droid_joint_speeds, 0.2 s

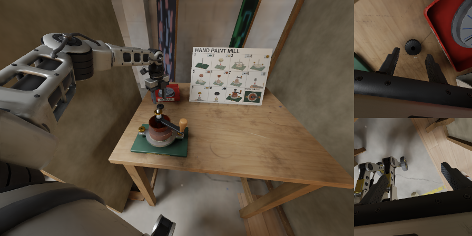R joints 18 130 -22 131 121 -66 20, 269 -380 155, 0 0 -100, 0 -100 0, 110. L joints 102 39 -120 58 -69 77 84, 566 348 60, 0 0 -100, 94 -34 0, 54. Torso joints 373. Base. Head 25 42. Camera 116 35 413, 67 31 -67, 42 -91 0

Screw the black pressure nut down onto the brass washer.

[-0.01, 0.00, 0.01, 0.00, 0.00, 0.00, 0.00, 0.00, -0.06, -0.02, 0.00, -0.05, 0.00, -0.03, -0.03, 0.51, 0.000, 0.000, 0.000, 0.00, 0.00, 0.00]
